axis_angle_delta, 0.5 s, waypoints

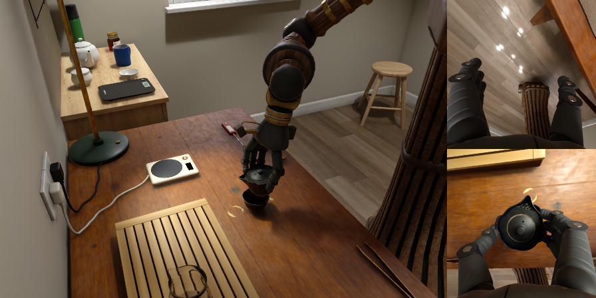R 447 -494 120, 19 -15 -97, -71 -70 -3, 73, tips 0 -47 145, 23 37 146, 0 44 146, -23 37 146. L 699 237 95, 0 0 -100, 0 -100 0, 126, tips 0 76 145, 23 -74 147, 0 -74 147, -23 -74 147. Camera 1087 -307 628, -77 -34 -54, -39 92 -3

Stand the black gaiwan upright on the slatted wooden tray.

right position: 9.7 -8.6 0.3; rotation: -0.87 -0.49 0.01 6.3; gripper: 5.8; thumb: 0.0 2.4 -0.3; index: 0.0 -1.3 -0.2; middle: 0.0 -1.3 -0.1; ring: 0.0 -1.2 -0.2
left position: 0.0 0.0 0.0
